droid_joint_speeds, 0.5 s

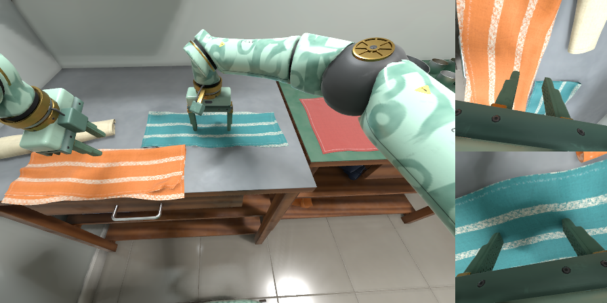R joints 113 -4 -108 52 -103 95 -152, 630 22 794, 0 0 -100, 5 100 0, 92. L joints 103 69 -77 126 112 -100 -3, 515 283 866, 30 -9 -95, 95 2 30, 36. Torso joints 155. Base. Head -3 52. Camera 230 -4 1178, 61 -3 -79, -5 -100 0

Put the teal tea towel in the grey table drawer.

[0.00, 0.00, 0.00, 0.00, 0.00, 0.00, 0.00, 0.24, 0.00, 0.00, 0.00, 0.00, 0.00, 0.00, 0.00, 0.67, 0.000, 0.000, 0.000, 0.000, 0.00, 0.00]
